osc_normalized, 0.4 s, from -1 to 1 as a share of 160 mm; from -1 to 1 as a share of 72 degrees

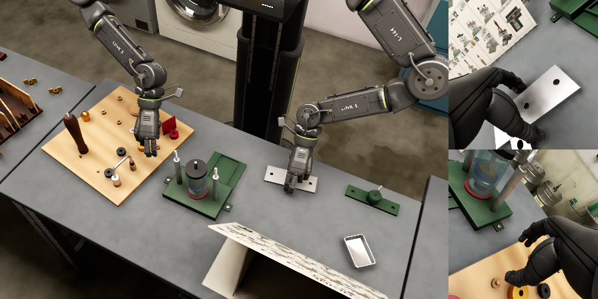R 438 -127 73, 0 0 -100, 94 34 0, 50, tips 13 8 104, 20 70 105, 5 70 105, -8 34 56, -18 33 50. L 323 257 12, 0 0 -100, -98 -18 0, 70, tips 13 2 104, 20 -80 105, 5 -81 105, -8 -34 56, -18 -33 50. Base. Camera 964 340 985, -53 -25 -81, -45 89 2

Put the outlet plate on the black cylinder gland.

[0.000, 0.000, 0.000, 0.000, 0.000, 0.000, -0.25, 0.000, 0.000, 0.000, 0.000, 0.000, 0.000, 0.000, 0.000, 0.000, 0.000, 0.000, 0.000, 0.000, 0.000, 0.000, 0.000, 0.000, 0.000, 0.000, 0.000, 0.000, -0.34, 0.001, -0.044, 0.000, 0.000, 0.045, 0.000, 0.000, 0.037, -0.001, 0.000, 0.000, 0.000, 0.000, 0.000, 0.000, 0.000, 0.000, 0.000]
